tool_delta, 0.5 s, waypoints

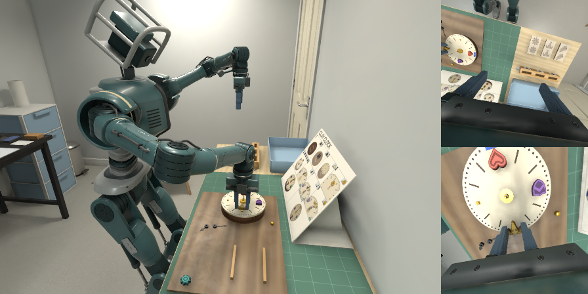R 72 546 755, 0 100 0, 99 0 -17, 27. L 82 262 1128, -1 100 0, 13 0 99, 110. Base. Camera 1420, 0 39 92, 100 1 0

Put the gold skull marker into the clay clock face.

R501500507500499500490 L500500500 B500500500
